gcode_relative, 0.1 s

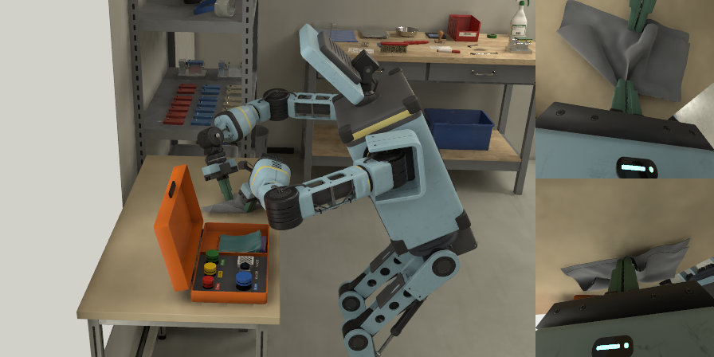R 543 -54 17, -32 34 -88, -75 -67 1, 1. L 471 23 17, 31 -35 -88, -75 -66 0, 2. Base. Camera 379 2057 1052, 1 -91 -41, -100 -3 3

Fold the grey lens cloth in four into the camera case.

T1 G91 G1 X0.0 Y0.0 Z0.0 A0.0 B0.0 C0.0 S0.0
T2 G91 G1 X0.0 Y0.0 Z0.0 A0.0 B0.0 C0.0 S0.0
